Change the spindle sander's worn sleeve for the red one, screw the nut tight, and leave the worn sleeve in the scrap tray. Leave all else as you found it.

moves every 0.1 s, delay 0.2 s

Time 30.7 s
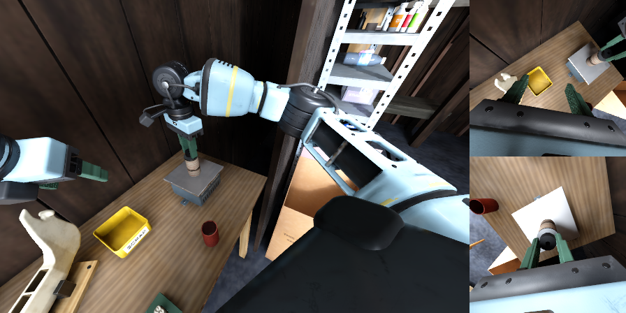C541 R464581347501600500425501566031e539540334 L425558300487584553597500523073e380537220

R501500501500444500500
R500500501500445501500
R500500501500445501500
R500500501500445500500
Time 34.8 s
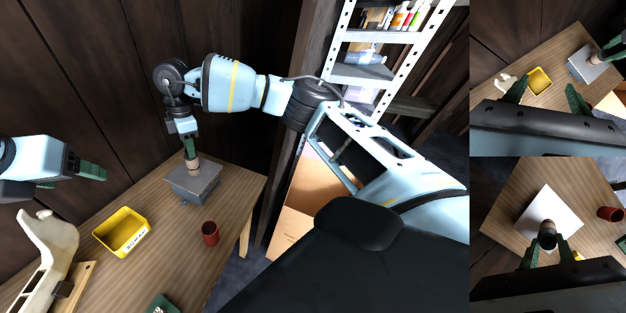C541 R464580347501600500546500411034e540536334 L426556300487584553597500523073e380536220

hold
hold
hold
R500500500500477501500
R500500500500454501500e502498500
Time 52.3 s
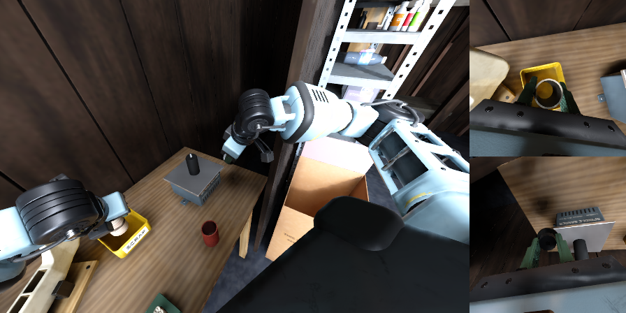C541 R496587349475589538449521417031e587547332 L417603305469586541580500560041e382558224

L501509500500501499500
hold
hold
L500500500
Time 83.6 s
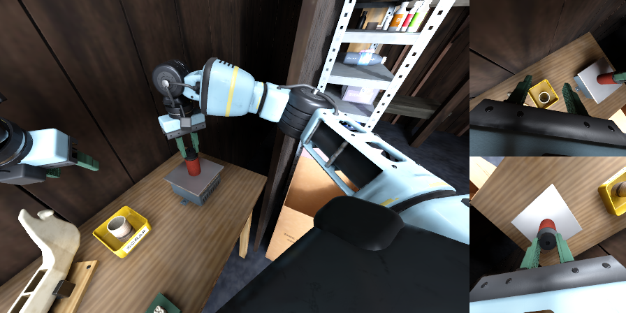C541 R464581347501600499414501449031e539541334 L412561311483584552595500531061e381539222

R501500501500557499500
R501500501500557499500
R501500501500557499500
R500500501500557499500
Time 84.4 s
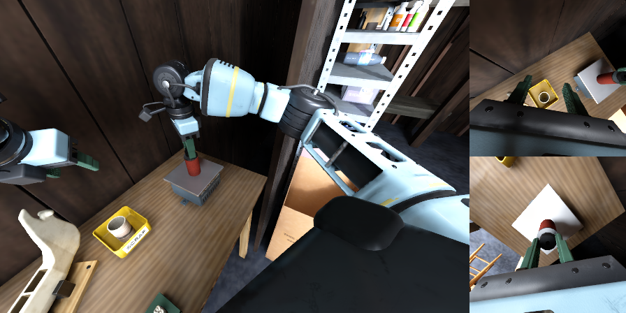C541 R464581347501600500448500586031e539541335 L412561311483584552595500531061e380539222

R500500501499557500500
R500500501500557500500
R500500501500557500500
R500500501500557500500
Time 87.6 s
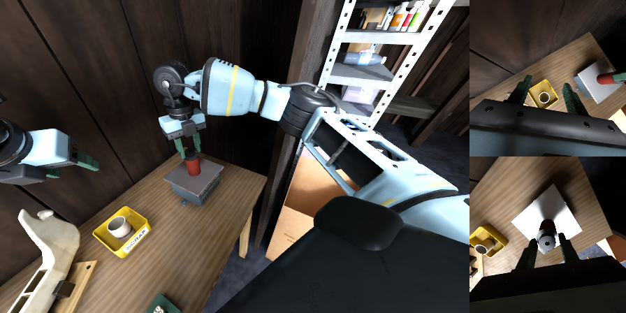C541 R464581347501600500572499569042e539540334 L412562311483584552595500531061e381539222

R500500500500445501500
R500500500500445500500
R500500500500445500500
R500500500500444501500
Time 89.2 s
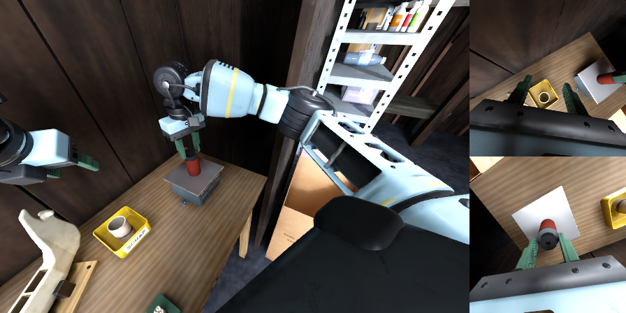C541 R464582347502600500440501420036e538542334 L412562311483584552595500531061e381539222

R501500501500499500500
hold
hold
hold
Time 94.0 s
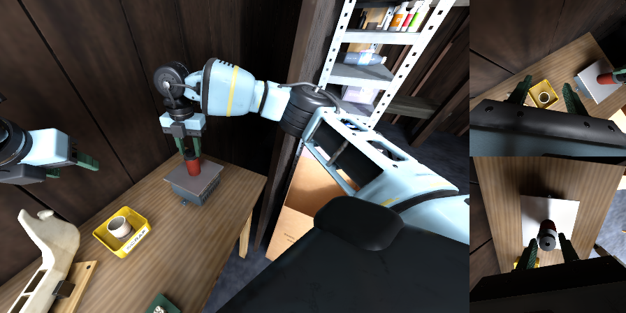C541 R464582347501600500599499483042e539539334 L412561311483584552595500531061e381539222

R500500500500445501500
R500500500501445500500
R500500500501444500500e499498500
R500500499500444500500
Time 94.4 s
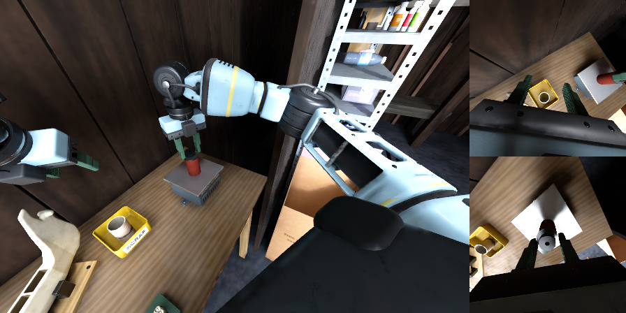C541 R464582347501600499572499569042e539540334 L412561311483584552595500531061e381539222

R500500500499445500500
R500500500500445501500
R500500500500445501500
R500500500500445500500
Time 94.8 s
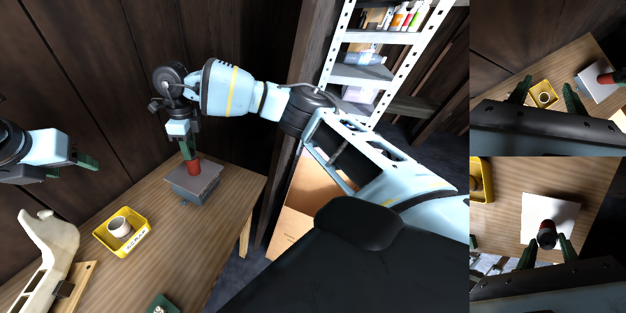C541 R464581347502600500497500600042e539540334 L413561311483584552595500531061e381539222

R500500500500444500500
R500500500500444500500
R500500500500445500500
R500500500500445500500e500498500
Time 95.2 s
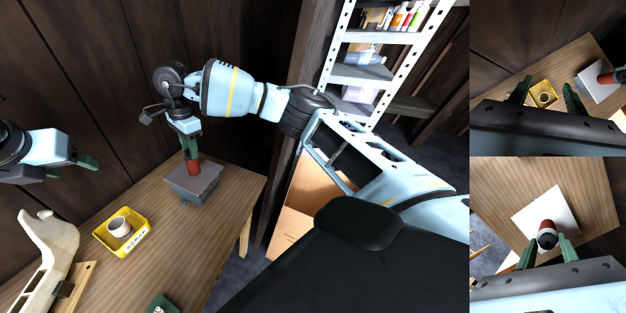C541 R464581347501600500424501566042e539541334 L413561311483584552595500531061e381539222

R500500500500445500500
R500500500500445501500
R500500500500444501500
R500500500500444500500
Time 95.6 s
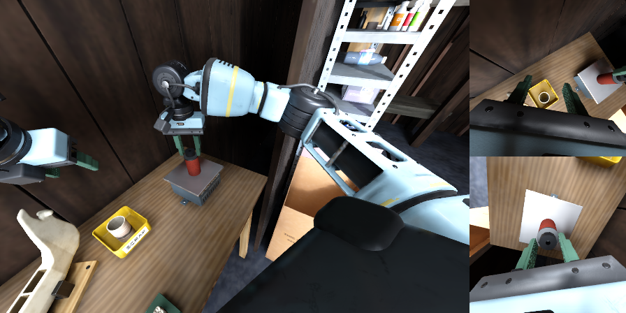C541 R465581347502600500401502489042e539540334 L413561311483584552595500531061e381539221

R500500500500448500460
R500500500500466500460
R500500500500485500465
hold
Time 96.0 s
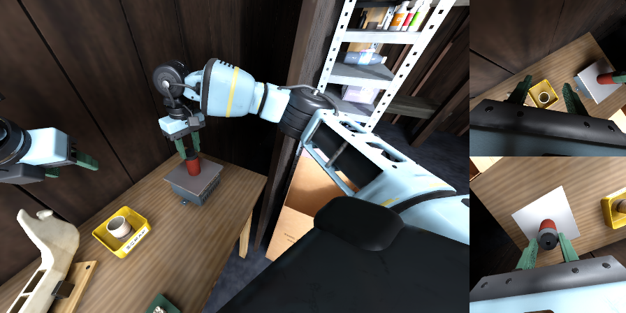C541 R464581347501600500433501426041e539541334 L413561311483584552595500531061e381539221

hold
R501500501500522499500
R501500501500544499500
R501500501500552499500
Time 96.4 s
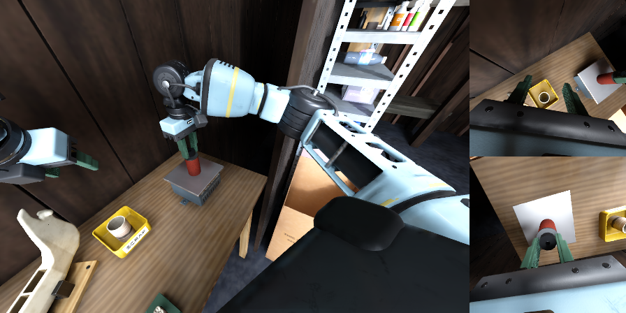C541 R464581346501600500451500413031e539541334 L413561311483584552595500531061e381539222

R501500501500553499500e502496499
R501500501500553499500
R501500501500554499500
R501500501500554499500
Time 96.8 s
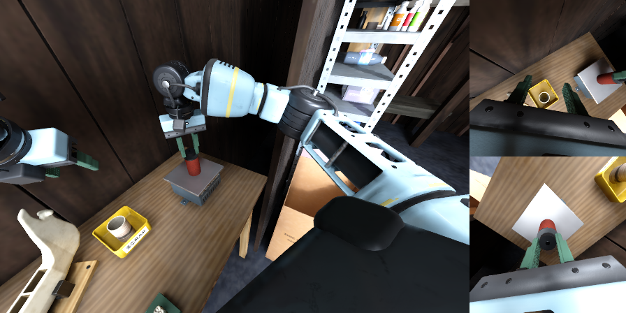C541 R464581347501600500410501456031e539541334 L413561311483584552595500531061e381538221

R500500501500553499500
R500500501500553499500
R500500501500553499500
R500500501500553499500
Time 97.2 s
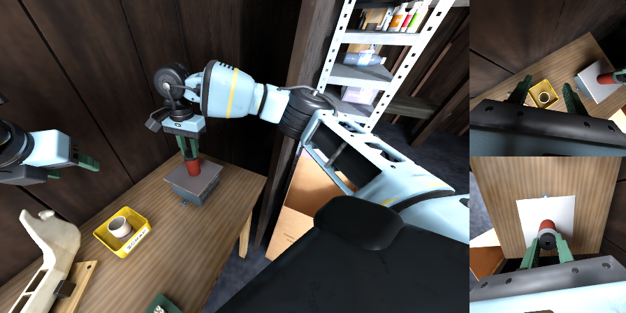C541 R464582347501600500409501541031e539541335 L412562311483584552595500531061e380539222

R500500501500554499500
R500500501500554499500
R500500501500551499500
R500500501500539500500
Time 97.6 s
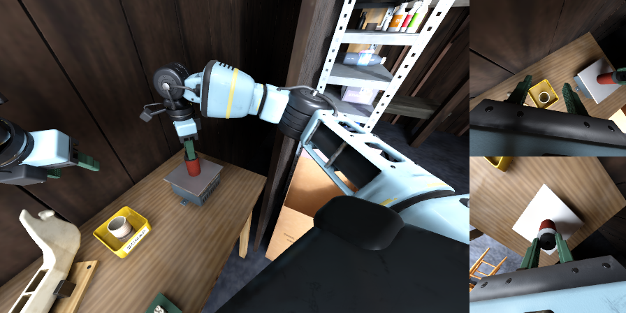C541 R464582347501600500465500594031e539541335 L412562311483584552595500531061e380539222

R500500501500526500500e501496500
R500500501500519500500
R500500501500518500500
R500500501500518500500
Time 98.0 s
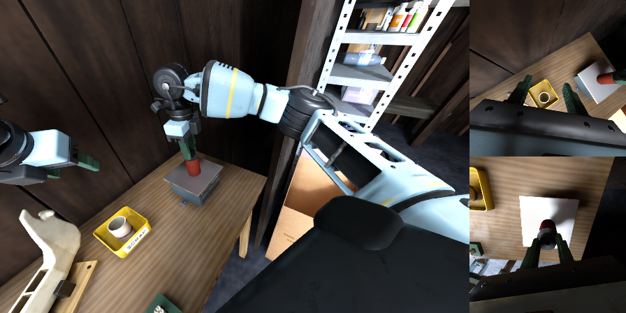C541 R464582347501600500519499598031e539541335 L412562311483584552595500531061e380539222

R500500501500520500500
R500500501500532500500
R500500501500546500500
R500500501500552500500
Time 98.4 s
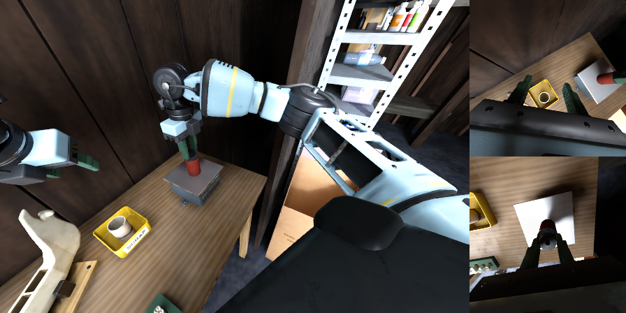C541 R464582347501600500548499588031e539540334 L412562311483584552595500531061e380539222

R500500501500551500500
R500500501500539500500
R500500501499525500500
R500500501499519500500
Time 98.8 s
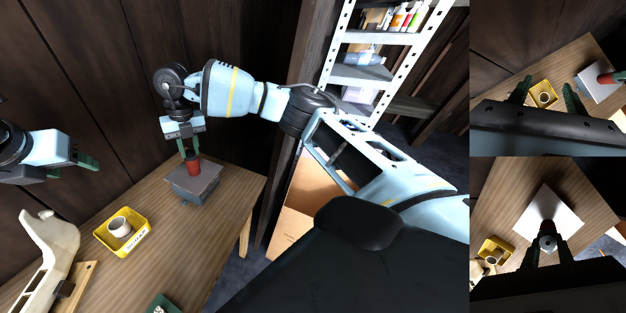C541 R464582347501600500594499535031e539540334 L412562311483584552595500531061e380539222

R500500501500518500500
R500500501500518500500
R500500501500518500500
R500500501500518500500
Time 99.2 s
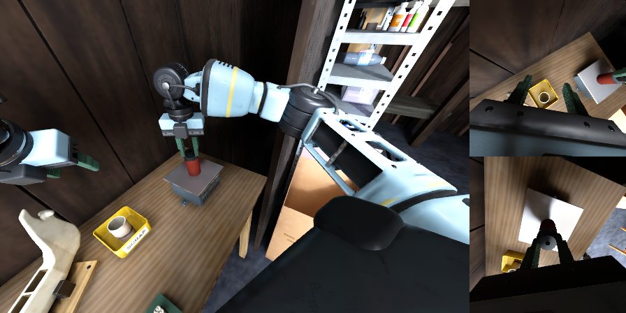C541 R464582347501600500600499506031e539540334 L412562311483584552595500531061e380539222

R500500501500518500500
R500500501500517499500
R500500501500517499500
R500500501500518500500
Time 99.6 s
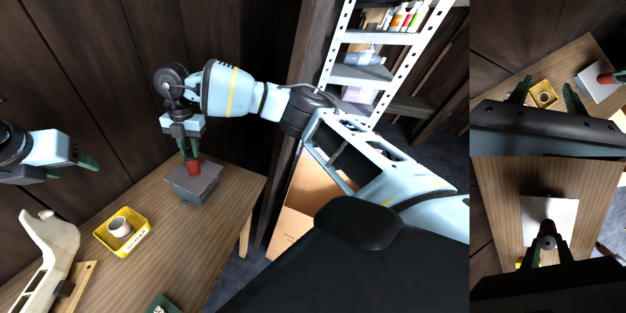C541 R464582347501600500597499477031e539540334 L412562311483584552595500531061e380539222

R501500501500518500500
R501500501500518499500
R500500501500517499500
R500500501500514500500e499497500
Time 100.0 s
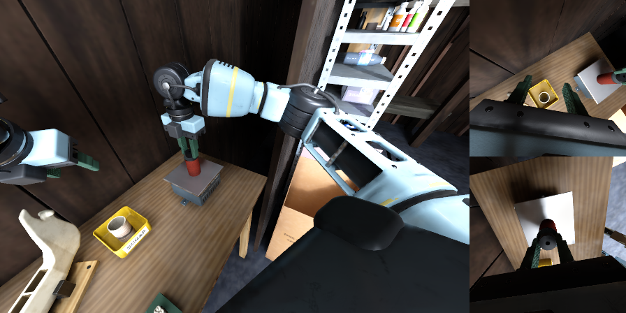C541 R464582347501600500588499453031e539540334 L412562311483584552595500531061e381539222

R500500500500496500500
hold
hold
hold
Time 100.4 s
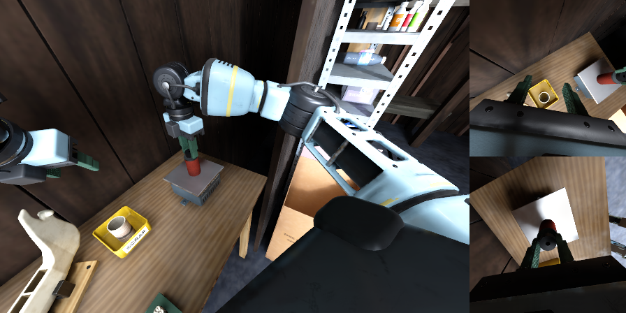C541 R464582347501600500582499443031e539539334 L412562311483584552595500531061e380539222

hold
R500500500500504500500
R500500500500509500500
R500500500500512500500
R500500500500512500500
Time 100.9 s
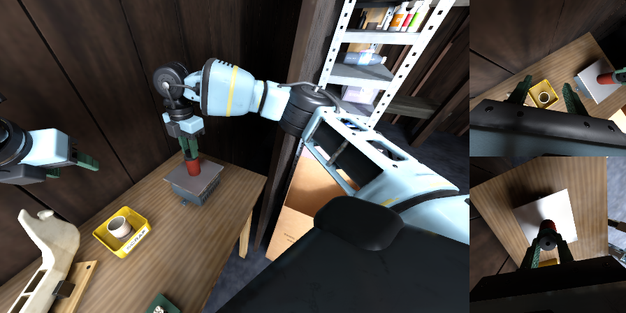C541 R464582347502600500581499442031e539539334 L412561311483584552595500531061e381539222

R500500500500513500500
R500500500500512500500
R500500500500508500500
hold
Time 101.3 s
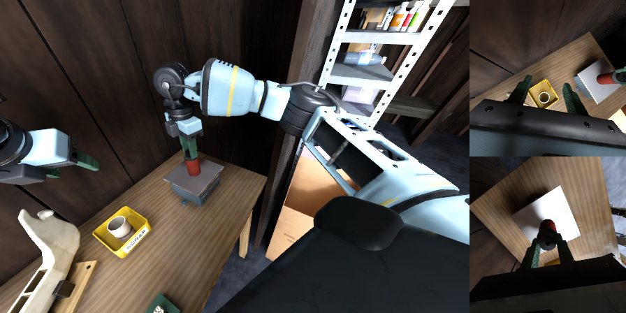C541 R464582347501600500572499431031e539539334 L412562311483584552595500531061e381539222

hold
R500500500500505500500
R500500500500510500500
R500500500500512500500
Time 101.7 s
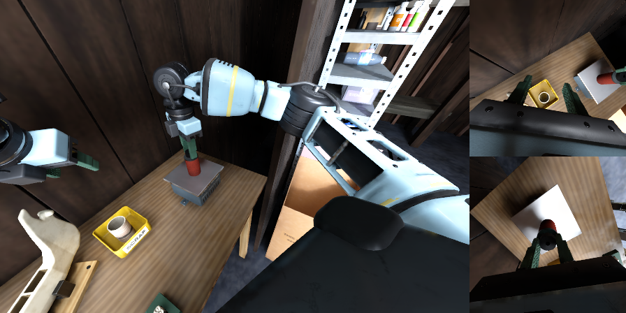C541 R464582347501600500567499425031e539539334 L412562311483584552595500531061e381539222

R500500500500511500500
R500500500500507500500
hold
hold
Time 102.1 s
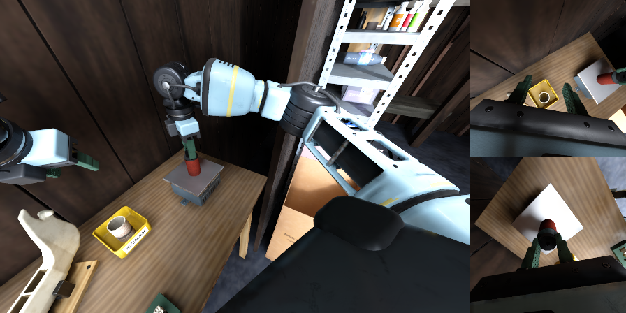C541 R464582347501600500555499416030e539539334 L412562311483584552595500531061e381539222

R500500500500500500530
hold
hold
hold
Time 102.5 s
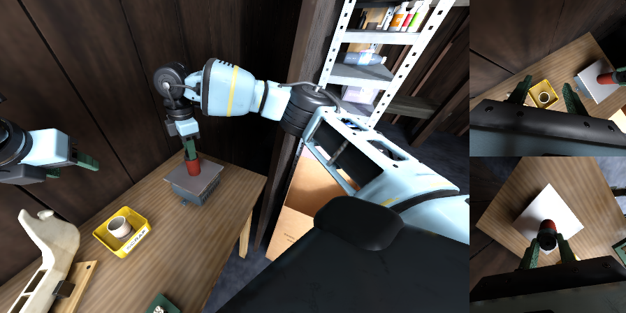C541 R464582347501600500553499415042e539539334 L412562311483584552595500531061e381539222

R500499500
R500492500
R500484500500499500500
R502478498501498500500
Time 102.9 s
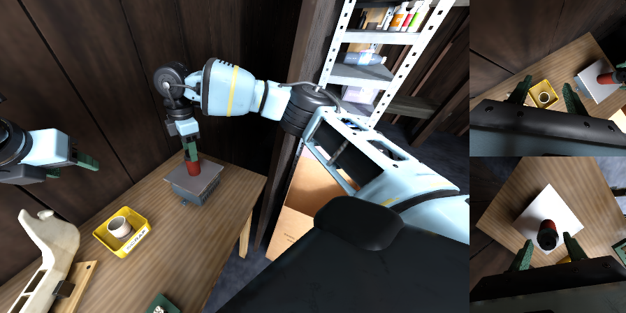C541 R464582347501600500553499415059e539539334 L412562311483584552595500531061e381539222

R507476496503497501500
R516481492506493503500
R524488489509490504500
R528492487510488505500
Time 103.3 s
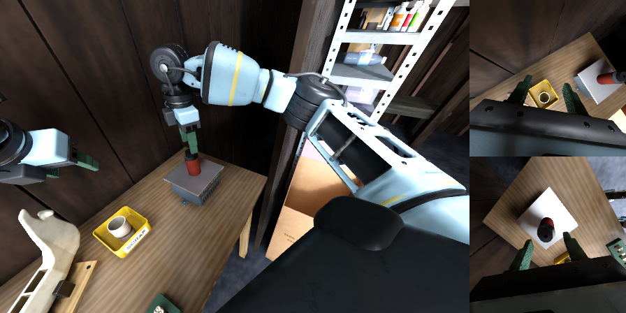C541 R466572345500600503556503417059e540535334 L412562311483584552595500531061e381539222

R528492486510487505500
R527493486511487505500
R527493485511488505500
R528493485510488505500
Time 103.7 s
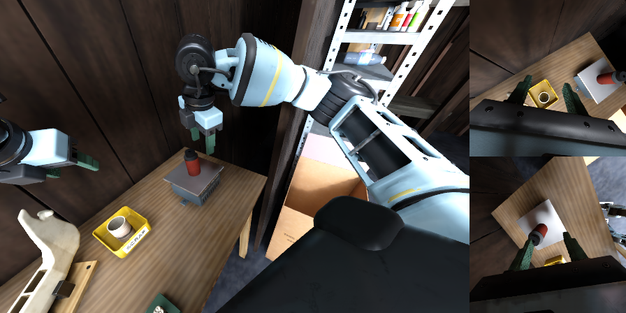C541 R478568340490598517569519431059e556534336 L412562311483584552595500531061e380539221

R527493486510488505500
R524494487509489504500
R521495488508490503500
R515495491506492503500
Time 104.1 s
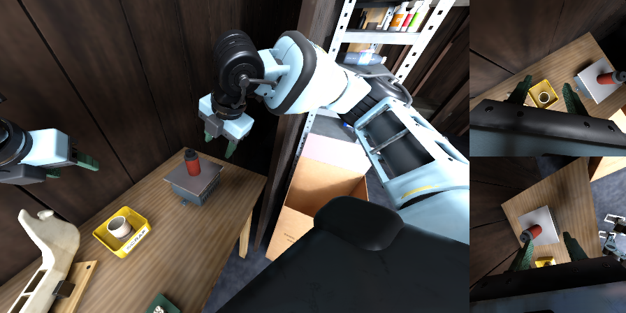C541 R490565334478593530578535449059e573534335 L412562311483584552595500531061e380539222

R510497494504495502500
R505499498
hold
R500500500500500500500
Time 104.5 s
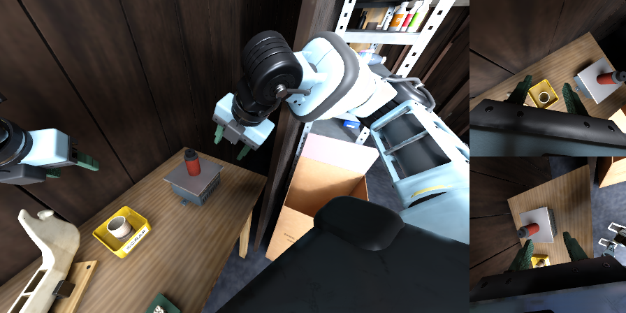C541 R496564330471589535581542460059e582535333 L412561311483584552595500531061e380539222

hold
hold
hold
hold
